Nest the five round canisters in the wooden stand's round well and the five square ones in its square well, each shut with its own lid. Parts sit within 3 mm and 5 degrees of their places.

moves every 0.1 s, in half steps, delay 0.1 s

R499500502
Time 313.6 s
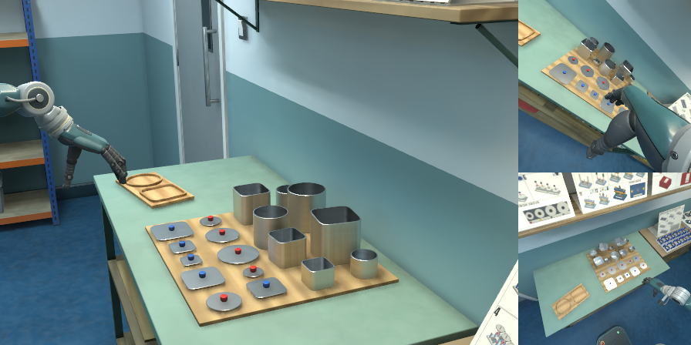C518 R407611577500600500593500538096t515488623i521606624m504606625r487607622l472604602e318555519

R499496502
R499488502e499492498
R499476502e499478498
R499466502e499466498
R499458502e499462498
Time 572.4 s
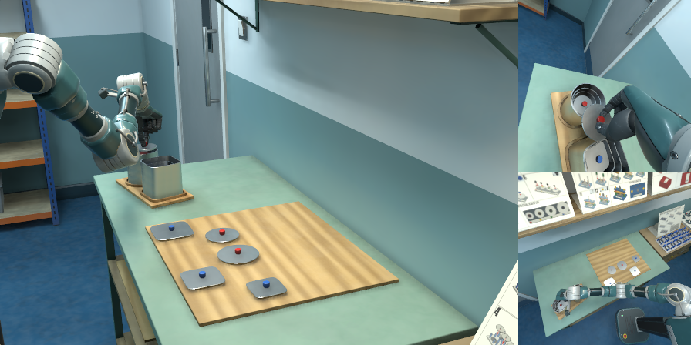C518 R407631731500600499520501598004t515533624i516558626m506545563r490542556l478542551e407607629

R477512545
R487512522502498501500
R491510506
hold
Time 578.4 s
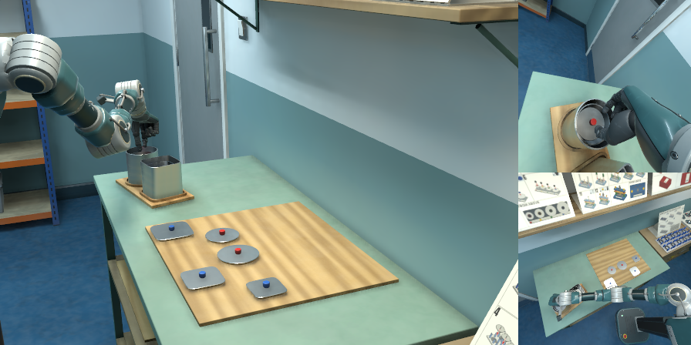C518 R402637742500600500518500598016t515526624i515569625m507544574r490541566l479540559e401601636

R497498497
hold
hold
hold
R504488484
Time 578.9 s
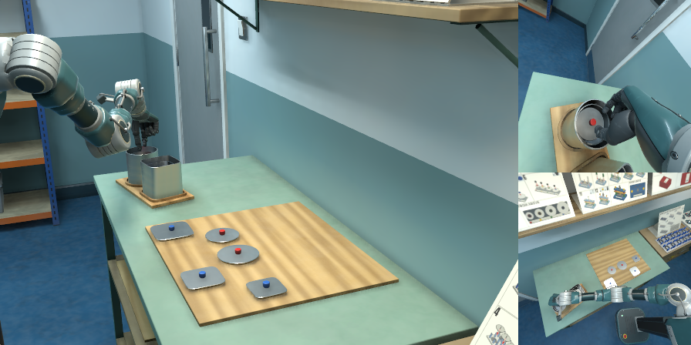C518 R402637742500600500518500598016t515526624i515569625m507544574r490541566l479539560e401601636

R514478467500502500500
R529478443500504500500
R542486421500506500500
R548494407500508500500
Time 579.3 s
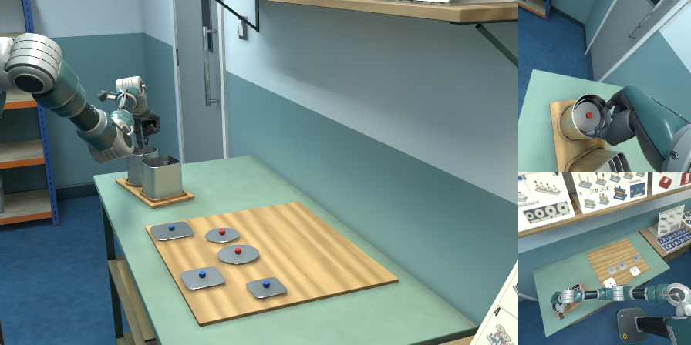C518 R405634735500600500519500598016t515526624i515569625m507544574r490541566l479539560e405605631

R551500402500508500500
R551504402498508501500
R551504402498510501500
R551504402498510501500
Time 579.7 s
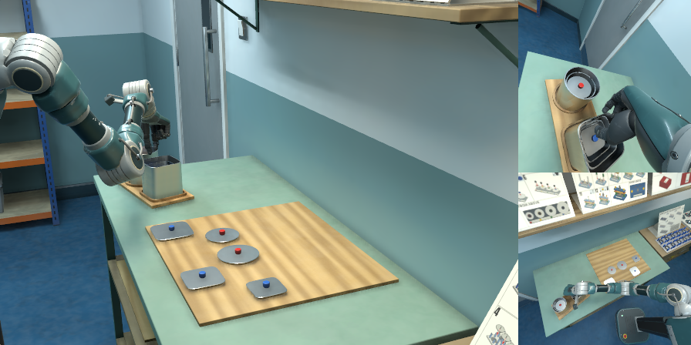C518 R416633715500600500525500597016t515526624i515569625m507544574r490541566l479539560e413614614

R551504400498510501500
R551504402498512499500
R551506402499512498500
R551506402500512500500
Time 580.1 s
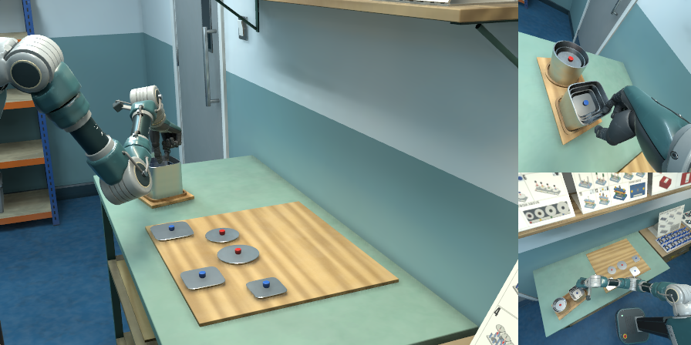C518 R428634694500600500533500595016t515526624i515569625m507544574r490541566l479539560e420619596

R553504400498512501500
R551504402498512501500
R551504402500512500500
R551504402499512498500
